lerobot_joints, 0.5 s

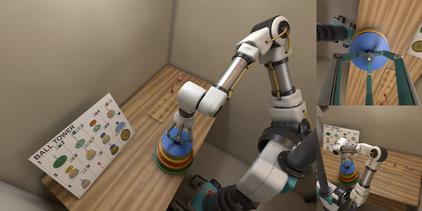R joints 146 9 -103 122 132 -65 100, 375 107 193, 0 0 -100, 100 -4 0, 28, tips 0 -20 198, 17 10 199, -19 11 199. Torso joints 244. Base. Camera 191 452 862, 45 -47 -76, -68 -73 5
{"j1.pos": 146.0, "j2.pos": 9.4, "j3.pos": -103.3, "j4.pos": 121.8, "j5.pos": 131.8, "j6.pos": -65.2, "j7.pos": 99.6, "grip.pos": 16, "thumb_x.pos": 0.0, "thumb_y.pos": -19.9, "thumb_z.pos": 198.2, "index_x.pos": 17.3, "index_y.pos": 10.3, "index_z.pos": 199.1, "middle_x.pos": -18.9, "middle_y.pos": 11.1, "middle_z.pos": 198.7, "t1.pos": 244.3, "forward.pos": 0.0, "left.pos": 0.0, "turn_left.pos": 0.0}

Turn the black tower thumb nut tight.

{"j1.pos": 153.1, "j2.pos": 6.2, "j3.pos": -108.8, "j4.pos": 120.5, "j5.pos": 139.0, "j6.pos": -60.1, "j7.pos": 152.3, "grip.pos": 8, "thumb_x.pos": 0.0, "thumb_y.pos": 7.5, "thumb_z.pos": 188.1, "index_x.pos": -19.8, "index_y.pos": -8.2, "index_z.pos": 182.1, "middle_x.pos": 14.1, "middle_y.pos": -9.9, "middle_z.pos": 182.7, "t1.pos": 244.5, "forward.pos": -0.1, "left.pos": -0.2, "turn_left.pos": 0.0}
